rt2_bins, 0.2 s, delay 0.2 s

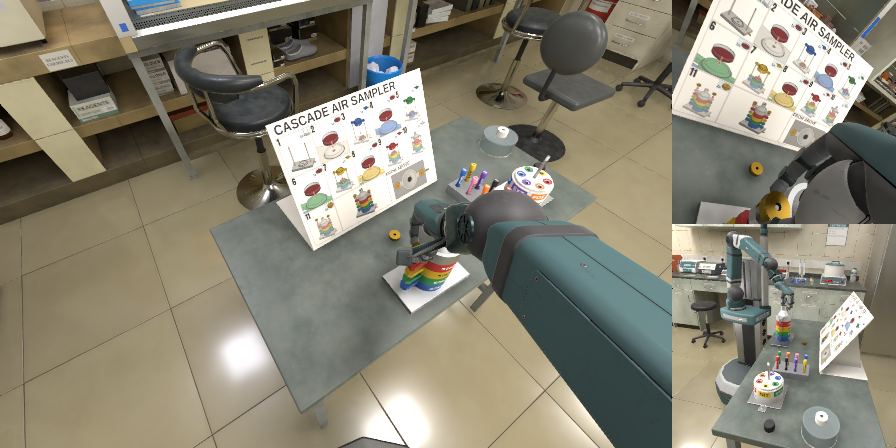R 204 472 975, 0 0 -100, 32 95 0, 9, tips 10 30 124, 20 64 125, 7 44 70. Base. Head 70 52. Camera -34 244 1422, 21 58 -79, 94 -34 0

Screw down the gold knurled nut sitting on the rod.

0 128 128 128 128 128 128 216 126 117 130 127 138 130 128 128 128 128 128 128 128 128
